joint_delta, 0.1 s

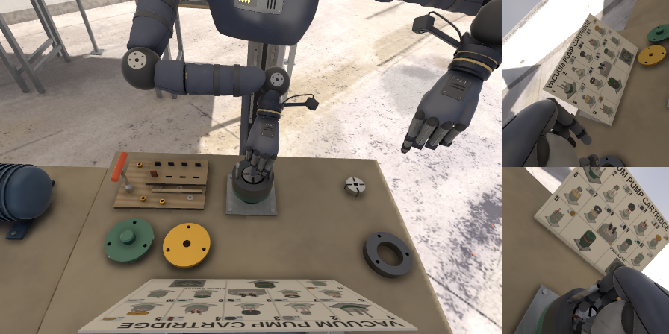R joints 55 2 -99 105 11 -99 91, 395 98 951, 12 -10 -99, 98 17 11, 2, tips 15 35 123, 16 61 125, 7 44 68, -10 41 60, -22 41 54. L joints 120 98 -115 125 87 -58 3, 420 370 1150, 1 0 -100, -91 42 -1, 5, tips 15 -32 125, 15 -61 126, 7 -44 74, -10 -40 66, -21 -39 59. Torso joints 837. Base. Camera 864 145 1490, -65 -11 -75, -23 97 6

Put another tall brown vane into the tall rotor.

R500500499500500500500507t501493501i500501500m500501503r500500503l501498503 L500501500500500500500500t500501499i500500499m500500500r500500500l500500500 B500500500
